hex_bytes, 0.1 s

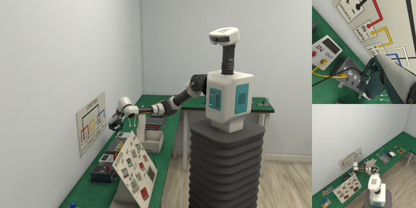R -258 718 1743, 21 92 32, -97 16 18, 0, tips 19 35 106, 19 56 108, 6 45 62, -10 43 56, -22 42 51. Base. Camera 920, 0 30 96, 100 1 0

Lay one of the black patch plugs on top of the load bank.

7C88A08DA7D6859834FFF800800800800800800800800800800800800800800800800800800
